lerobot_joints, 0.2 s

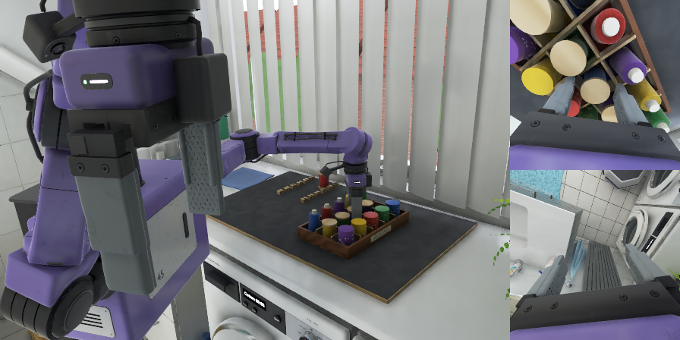R joints 162 -9 -53 59 86 -154 24, 403 -409 494, 0 0 -100, 0 100 0, 94. L joints 130 89 52 97 -52 -113 58, 437 522 78, 0 0 -100, -24 97 0, 64. Torso joints 741. Base. Camera 546 -631 622, -32 89 -33, 95 31 -7
{"right_j1.pos": 162.0, "right_j2.pos": -8.6, "right_j3.pos": -52.6, "right_j4.pos": 59.0, "right_j5.pos": 86.5, "right_j6.pos": -153.8, "right_j7.pos": 24.1, "right_grip.pos": 100, "left_j1.pos": 130.4, "left_j2.pos": 89.3, "left_j3.pos": 52.4, "left_j4.pos": 96.8, "left_j5.pos": -52.0, "left_j6.pos": -113.4, "left_j7.pos": 58.4, "left_grip.pos": 68, "t1.pos": 741.3, "forward.pos": 0.0, "left.pos": 0.0, "turn_left.pos": 0.0}

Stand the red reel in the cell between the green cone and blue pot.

{"right_j1.pos": 162.1, "right_j2.pos": -8.6, "right_j3.pos": -52.6, "right_j4.pos": 59.0, "right_j5.pos": 86.5, "right_j6.pos": -153.8, "right_j7.pos": 24.1, "right_grip.pos": 100, "left_j1.pos": 130.7, "left_j2.pos": 89.4, "left_j3.pos": 52.7, "left_j4.pos": 96.9, "left_j5.pos": -51.5, "left_j6.pos": -114.2, "left_j7.pos": 58.9, "left_grip.pos": 68, "t1.pos": 741.4, "forward.pos": 0.0, "left.pos": -0.1, "turn_left.pos": 0.0}
